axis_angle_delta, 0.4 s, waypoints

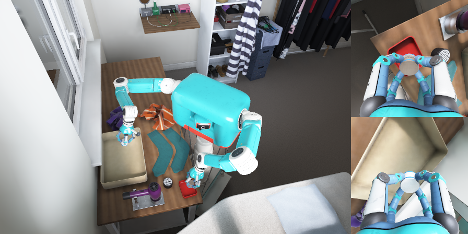R 428 -332 206, 37 -4 -93, 63 -72 28, 33, tips 0 -23 123, 23 0 122, 0 24 122, -23 0 122. L 371 119 89, 33 -16 -93, 87 -33 36, 34, tips 0 24 123, 24 0 123, 0 -24 123, -23 0 122. Base. Camera 952 431 1382, -54 -39 -74, -58 81 0

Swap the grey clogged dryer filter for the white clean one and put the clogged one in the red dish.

right position: 0.0 0.0 0.0; gripper: 1.8; thumb: 0.0 1.2 -0.5; index: -1.7 -0.6 -0.8; middle: 0.0 -1.7 -0.8; ring: 1.7 -0.6 -0.8
left position: 0.3 -0.4 -0.9; rotation: 0.46 0.89 0.01 4.2; gripper: 1.8; thumb: 0.0 -0.9 -0.4; index: -1.3 0.2 -0.5; middle: 0.1 1.1 -0.4; ring: 1.1 0.2 -0.4
base: 0.0 0.0 0.0
